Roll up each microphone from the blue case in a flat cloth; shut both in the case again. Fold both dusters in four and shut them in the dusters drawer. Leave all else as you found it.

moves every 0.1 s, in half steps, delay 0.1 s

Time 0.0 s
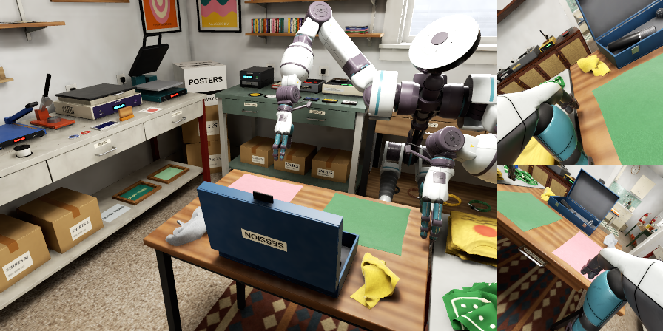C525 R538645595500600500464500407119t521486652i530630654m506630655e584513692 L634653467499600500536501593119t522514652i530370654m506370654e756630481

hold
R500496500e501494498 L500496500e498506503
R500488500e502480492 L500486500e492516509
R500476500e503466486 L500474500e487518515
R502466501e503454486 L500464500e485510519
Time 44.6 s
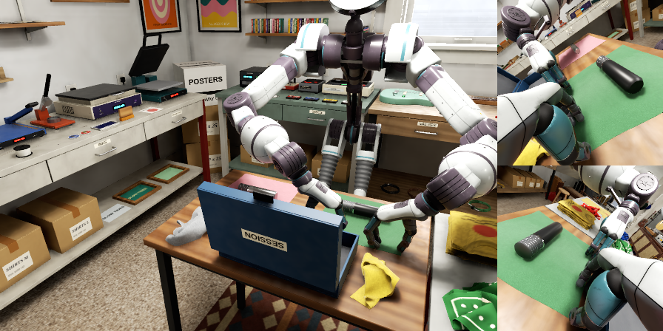C525 R559661473500600500589500454044t521526653i530590655m506590655e491595584 L601661450500600500589500454044t521474653i530410655m506410654e699606515

R499506498
R499508498 L500506500
R499508498
hold
hold
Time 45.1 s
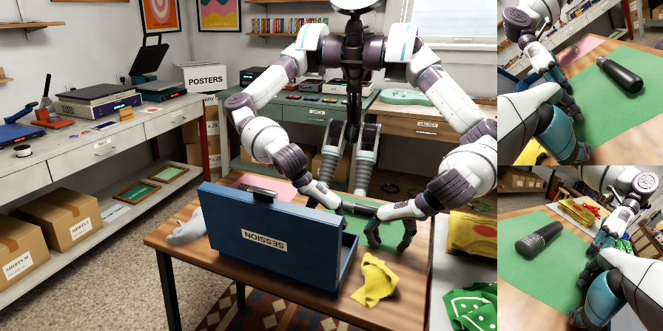C525 R559662473500600500589500454044t522526653i530590655m506590655e491595584 L601661450500600500589500454044t521474653i530410654m506410654e699607515

Rt500504500i500496500m500496500 L498506501t500497500i500502500m500503500
R502508499t500505500i500495500m500494500 L496506502t500495500i500504500m500504500
R505506497i500494500m500494500 L495508503m500504500
R507508496t500505500i500494500m500494500 L495508503t500496500i500504500m500504500
R504508495t500505500i500494500m500494500 L494508501t500496500i500504500m500504500
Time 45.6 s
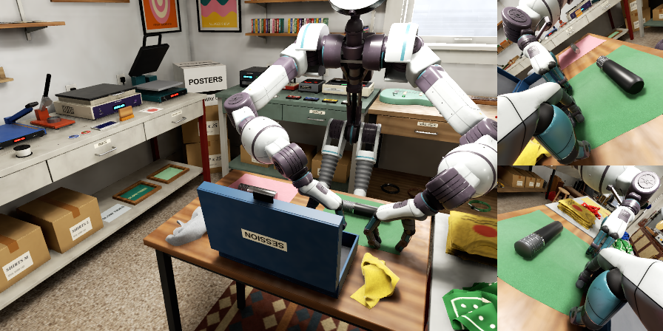C525 R559662472500600500589500454037t521528653i530586655m506585655e492595584 L600661450500600500589500454037t521471653i530413654m506413654e698607515

R504506495t500505500i500494500m500494500 L492508502t500496500i500504500m500504500
R504508495t500505500i500493500m500494500 L492508502t500495500i500504500m500504500
R504508495t500505500i500493500m500494500 L493508504t500495500i500504500m500504500
R504508495t500505500i500493500m500494500 L493508504500500500500t500494499i500504500m500504500
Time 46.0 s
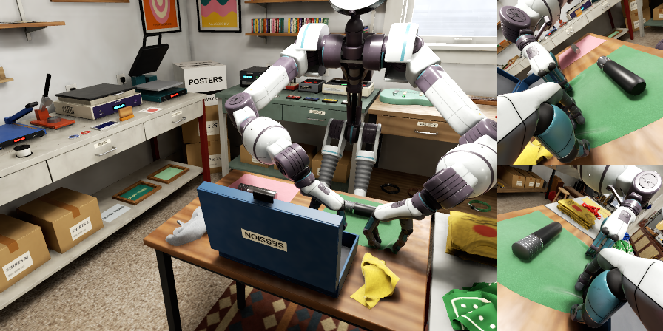C525 R560662472500600500589500454026t522533654i530580655m506577655e493595583 L599661451500600500589500454030t521468653i530418654m506418654e698607515

R504508498t500506499i500492499m500494499 L493508504t500494499i500504500m500504500
R504508498t500506500i500492499m500494500 L492508502t500495500i500504500m500504500
R504508498t500505500i500492499m500495500 L494508501i500504500m500504500
R504506495t500504500i500492499m500495500 L492508502t500497500i500504500m500504500
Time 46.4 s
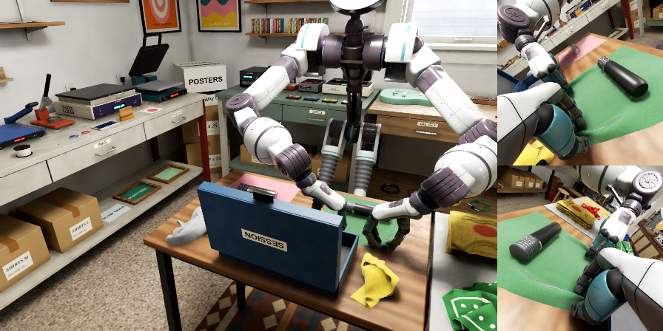C525 R562662471500600500589500454012t522539653i530573655m506569655e493596582 L598661452500600500589499454019t521462653i530423654m506424654e697607515

R504508495t500506500i500493500m500494500 L493508504t500495500i500504500m500504500
R504508495t500506500i499493499m500494500 L493508504t500494499i500504500m500504500
R504508495t500506500i499493499 L495508503t500494500i500504500m500504500
Rt500507499 L494508501t500495500i500505500m500504500
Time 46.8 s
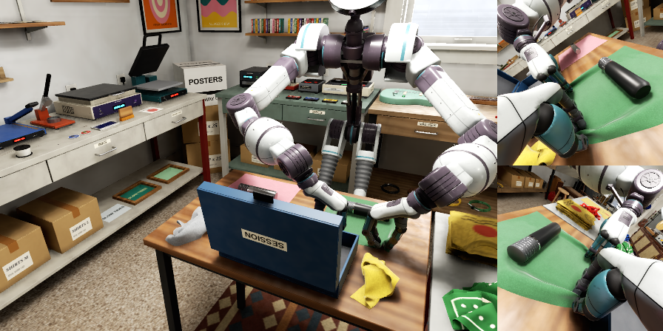C525 R562662471500600500589500454000t522544654i530566656m506562655e494596581 L597661452501600500589499454011t521460653i530427655m506429654e697607514

R504508498t500508499 Lt500495500i500504500m500504500
Rt500509499 Lt500494499i500505500m500504500
Rt500509499 Lt500493499i500505500m500505500
Rt500509497i500494498m500499499 Li500505500m500505500
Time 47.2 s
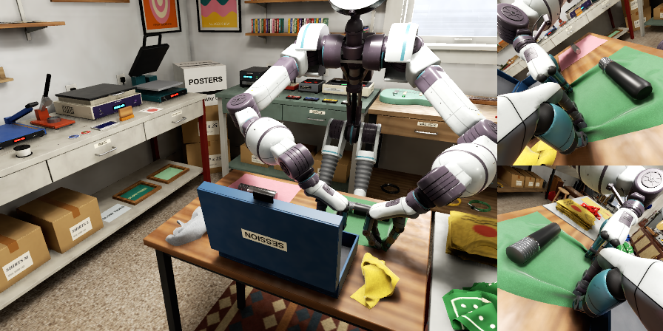C525 R563661470500600500589500454000t521546655i530564655m506561655e494595581 L597660452501600500589499454002t521455654i530433655m506434654e697607514

R499508498t501516495i500489496m500496498 Lt500496500i500505499m500504500
Rt502522492i499484494m501494497 Lt501495498m500501499
Rt502524492i499484494m501494497 Lt501487496i500510496m500503498
Rt502524491 Lt502480493i499515494m501506497
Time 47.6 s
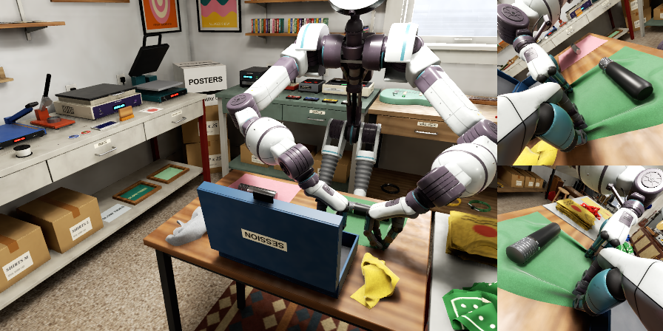C525 R563661470500600500589500454000t521547655i530563655m506559654e494596581 L596660452501600500589499454000t521453653i530435655m506438654e696608514

Lt502479492i499515494
hold
Lt502479493
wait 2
R500502500 L501504502
R501498502 L502500504
R503486505498500501500 L505488506
